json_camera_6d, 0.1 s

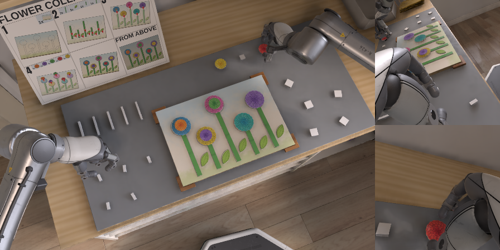R 241 -244 1197, -27 31 91, -1 -95 32, 21, tips 15 24 122, 17 77 123, 7 47 80, -11 43 71. L -217 118 951, 12 55 83, -91 39 -13, 9, tips 17 -33 122, 18 -69 124, 7 -47 80, -11 -43 71. Base. Camera 1089, 0 -31 -95
{"right": {"position": [0.241, -0.244, 1.197], "rotation": [-0.962, -0.079, -0.263, -0.008, -0.949, 0.316], "gripper": 0.021, "thumb": [0.015, 0.024, 0.122], "index": [0.017, 0.077, 0.123], "middle": [0.007, 0.047, 0.080], "ring": [-0.011, 0.043, 0.071]}, "left": {"position": [-0.217, 0.118, 0.951], "rotation": [0.397, 0.740, -0.543, -0.910, 0.394, -0.128], "gripper": 0.009, "thumb": [0.017, -0.033, 0.122], "index": [0.018, -0.069, 0.124], "middle": [0.007, -0.047, 0.080], "ring": [-0.011, -0.043, 0.071]}, "base": [0.000, 0.000, 0.000]}

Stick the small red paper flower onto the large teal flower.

{"right": {"position": [0.241, -0.244, 1.197], "rotation": [-0.961, -0.080, -0.263, -0.007, -0.949, 0.316], "gripper": 0.021, "thumb": [0.016, 0.026, 0.122], "index": [0.017, 0.076, 0.123], "middle": [0.007, 0.047, 0.079], "ring": [-0.011, 0.044, 0.071]}, "left": {"position": [-0.217, 0.118, 0.951], "rotation": [0.397, 0.740, -0.543, -0.910, 0.394, -0.129], "gripper": 0.009, "thumb": [0.017, -0.033, 0.122], "index": [0.018, -0.068, 0.123], "middle": [0.006, -0.047, 0.080], "ring": [-0.011, -0.044, 0.071]}, "base": [0.000, 0.000, 0.000]}
